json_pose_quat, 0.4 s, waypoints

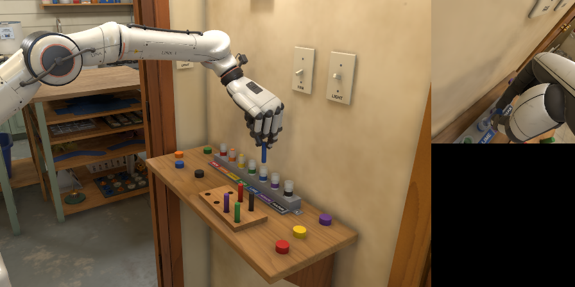R 856 -132 156, 13 3 -99, 24 -97 0, 1, tips 22 49 176, 23 79 178, 9 64 89, -15 61 80, -31 59 72. Camera 161 -786 528, 58 73 -37, 78 -62 -1
{"arm": {"position": [0.856, -0.132, 0.156], "rotation": [0.006, -0.991, -0.120, -0.066], "gripper": 0.001, "thumb": [0.022, 0.049, 0.176], "index": [0.023, 0.079, 0.178], "middle": [0.009, 0.064, 0.089], "ring": [-0.015, 0.061, 0.080], "little": [-0.031, 0.059, 0.072]}}

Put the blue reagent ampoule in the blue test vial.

{"arm": {"position": [0.856, -0.132, 0.143], "gripper": 0.000, "thumb": [0.022, 0.058, 0.174], "index": [0.025, 0.070, 0.175], "middle": [0.009, 0.063, 0.089], "ring": [-0.015, 0.061, 0.079]}}
